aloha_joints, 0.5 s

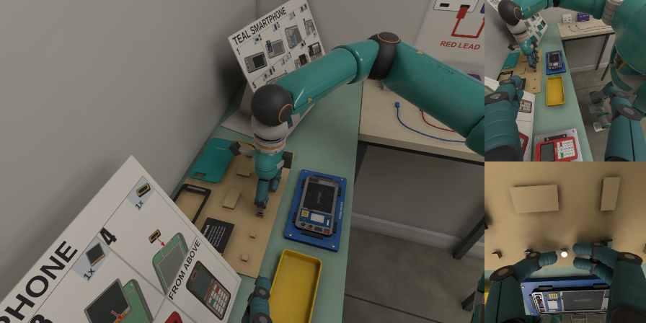R joints 112 72 -73 105 -83 89 -30, 518 -205 13, -1 0 -100, -2 -100 0, 21, tips 0 -19 129, 12 18 131, -12 18 131. L joints 70 65 4 120 -53 84 -123, 387 122 217, -12 -85 -51, -97 20 -11, 126, tips 0 75 145, 12 -74 147, -12 -74 147. Torso joints 335. Camera 430 236 536, 23 -69 -68, -95 -30 -2
[1.224, 1.134, 0.077, 2.098, -0.928, 1.474, -2.142, 1.00, 0.000, 0.075, 0.145, 0.012, -0.074, 0.147, -0.012, -0.074, 0.147, 1.955, 1.256, -1.277, 1.834, -1.454, 1.552, -0.522, 0.16, 0.000, -0.019, 0.129, 0.012, 0.018, 0.131, -0.012, 0.018, 0.131, 0.335]

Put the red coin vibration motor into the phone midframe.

[1.224, 1.134, 0.077, 2.098, -0.928, 1.474, -2.142, 1.00, 0.000, 0.075, 0.145, 0.012, -0.074, 0.147, -0.012, -0.074, 0.147, 1.945, 1.280, -1.274, 1.838, -1.454, 1.548, -0.544, 0.16, 0.000, -0.019, 0.129, 0.012, 0.018, 0.131, -0.012, 0.018, 0.131, 0.335]
